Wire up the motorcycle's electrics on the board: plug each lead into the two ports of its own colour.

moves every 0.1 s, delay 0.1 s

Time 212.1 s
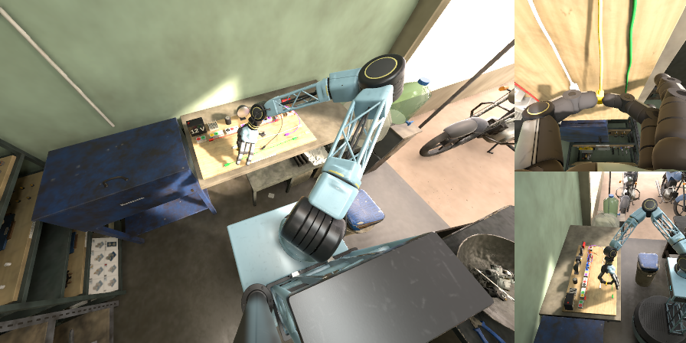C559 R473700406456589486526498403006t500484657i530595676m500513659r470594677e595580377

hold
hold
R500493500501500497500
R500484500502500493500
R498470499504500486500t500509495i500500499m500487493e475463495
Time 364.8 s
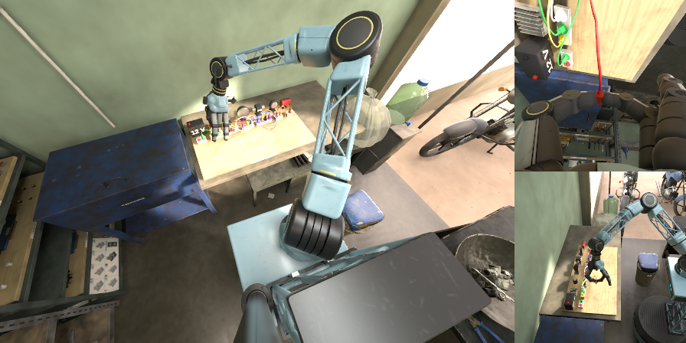C559 R439654414469594486553505416005t500483657i530600675m500512660r470595676e559552376

R472467511522493484500e444462478
R470477511523493482500e446482490
R471488513523493481500e448501503
R471502515523493480500e446515512
R471513513522493479500e443525516
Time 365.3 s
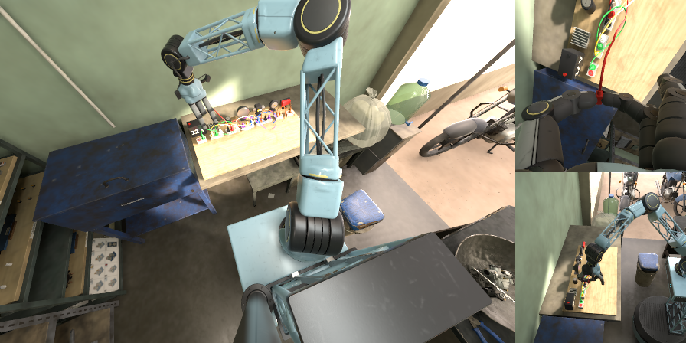C559 R426643421498598519567516427005t500483656i530600675m500512660r470595676e536543372

R474523511520494480500e440524510
R478530510518495482500e439519502
R481535508517496482500e439520498
R483543506516496481500e438527498
R485551506515496481500e437535498
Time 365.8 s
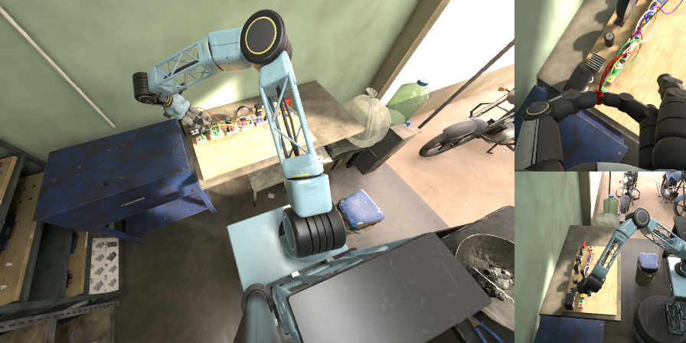C559 R414656427527582550579511439005t500483656i530600675m500512660r470595676e505555377

R488558505514496481500e438543498
R490561503513497482500e441550497
R493559501512498484500e449550496
R496551501510498487500
R499537500507499491500
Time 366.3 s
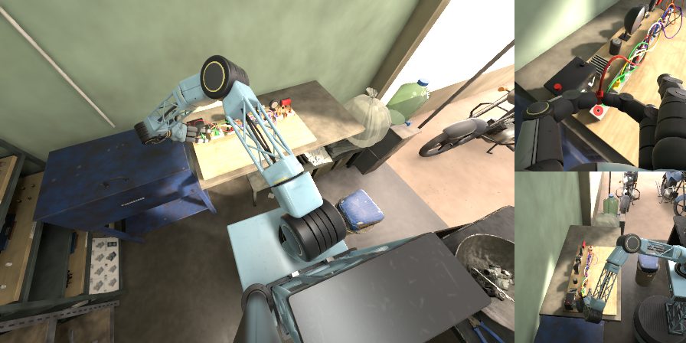C559 R409685430547556568583498445005t500483656i530600675m500512660r470595676e475578375

R500524500504499495500t500515492m500473479r500499501
R501512500t500513494i500499500m500475482
Rt500510496i500497501m500480486r500495502
R501501500500500500500t500506498i500497501m500484490
Ri500497501m500485490r500498500
